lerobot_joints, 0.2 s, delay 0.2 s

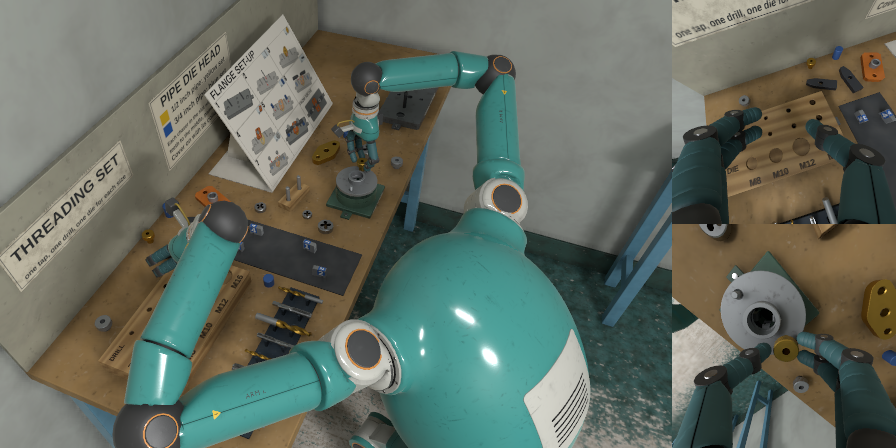R joints 144 86 -92 114 115 -92 77, 456 -237 95, 0 1 -100, 94 -34 0, 28, tips 0 -23 145, 12 22 146, -12 23 147. L joints 146 104 -75 134 89 -92 148, 470 299 201, 65 11 -75, 1 -99 -14, 48, tips 0 33 145, 12 -32 146, -12 -32 147. Torso joints 331. Base. Camera -173 567 980, 45 -50 -74, -74 -67 0
{"right_j1.pos": 144.0, "right_j2.pos": 85.6, "right_j3.pos": -92.3, "right_j4.pos": 113.7, "right_j5.pos": 115.2, "right_j6.pos": -92.1, "right_j7.pos": 77.3, "right_grip.pos": 22, "right_thumb_x.pos": 0.0, "right_thumb_y.pos": -22.8, "right_thumb_z.pos": 145.3, "right_index_x.pos": 11.5, "right_index_y.pos": 22.3, "right_index_z.pos": 146.5, "right_middle_x.pos": -11.5, "right_middle_y.pos": 22.6, "right_middle_z.pos": 146.8, "left_j1.pos": 146.3, "left_j2.pos": 103.8, "left_j3.pos": -74.9, "left_j4.pos": 133.6, "left_j5.pos": 89.4, "left_j6.pos": -91.6, "left_j7.pos": 148.3, "left_grip.pos": 38, "left_thumb_x.pos": 0.0, "left_thumb_y.pos": 33.0, "left_thumb_z.pos": 145.3, "left_index_x.pos": 11.5, "left_index_y.pos": -32.0, "left_index_z.pos": 146.4, "left_middle_x.pos": -11.5, "left_middle_y.pos": -32.3, "left_middle_z.pos": 146.6, "t1.pos": 330.8, "forward.pos": 0.0, "left.pos": 0.0, "turn_left.pos": 0.0}

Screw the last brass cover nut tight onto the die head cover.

{"right_j1.pos": 140.8, "right_j2.pos": 85.7, "right_j3.pos": -88.0, "right_j4.pos": 113.8, "right_j5.pos": 114.3, "right_j6.pos": -93.7, "right_j7.pos": 22.7, "right_grip.pos": 23, "right_thumb_x.pos": 0.0, "right_thumb_y.pos": -23.4, "right_thumb_z.pos": 145.3, "right_index_x.pos": 11.5, "right_index_y.pos": 22.4, "right_index_z.pos": 146.4, "right_middle_x.pos": -11.5, "right_middle_y.pos": 22.0, "right_middle_z.pos": 146.8, "left_j1.pos": 146.4, "left_j2.pos": 103.8, "left_j3.pos": -74.8, "left_j4.pos": 133.5, "left_j5.pos": 89.4, "left_j6.pos": -91.7, "left_j7.pos": 148.3, "left_grip.pos": 38, "left_thumb_x.pos": 0.0, "left_thumb_y.pos": 32.6, "left_thumb_z.pos": 145.2, "left_index_x.pos": 11.5, "left_index_y.pos": -32.1, "left_index_z.pos": 146.3, "left_middle_x.pos": -11.5, "left_middle_y.pos": -32.2, "left_middle_z.pos": 146.6, "t1.pos": 330.2, "forward.pos": -0.2, "left.pos": 0.0, "turn_left.pos": 0.0}
